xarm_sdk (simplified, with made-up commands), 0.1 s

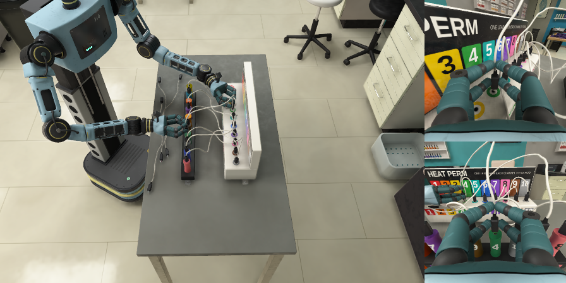R 560 -40 159, 86 50 -4, 50 -86 -1, 0, tips 19 -8 129, 19 7 128, -19 11 131, -19 -13 131. L 668 198 140, 91 -40 -6, -40 -91 4, 0, tips 18 7 129, 19 -9 129, -19 -13 131, -19 12 131. Base. Camera 1104 -764 1306, -28 50 -82, 87 49 0
right.set_servo_cartesian([560.5, -40.3, 158.7, -170.6, -87.8, 20.8])
right.set_gripper_position(0)
right.move_thumb(18.5, -8.1, 129.1)
right.move_index(18.6, 6.7, 127.7)
right.move_middle(-18.6, 11.0, 130.8)
right.move_ring(-18.6, -13.3, 130.8)
left.set_servo_cartesian([668.3, 197.9, 139.9, 149.3, -85.8, 6.9])
left.set_gripper_position(0)
left.move_thumb(18.4, 7.2, 129.1)
left.move_index(18.6, -8.6, 129.0)
left.move_middle(-18.6, -13.0, 130.8)
left.move_ring(-18.6, 11.7, 131.3)
base.move(0.0, 0.0, 0.0)

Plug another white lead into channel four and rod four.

right.set_servo_cartesian([560.2, -41.2, 147.9, -171.1, -87.7, 21.2])
right.move_thumb(18.5, 9.8, 118.6)
right.move_index(18.6, -17.9, 111.9)
right.move_middle(-18.6, -23.1, 108.8)
right.move_ring(-18.6, 22.4, 108.7)
left.set_servo_cartesian([668.2, 197.8, 129.4, 151.9, -85.6, 4.4])
left.move_thumb(18.6, -6.3, 121.9)
left.move_index(18.6, 12.8, 117.4)
left.move_middle(-18.6, 14.9, 115.8)
left.move_ring(-18.6, -17.3, 115.3)
base.move(-0.1, 0.0, 0.0)
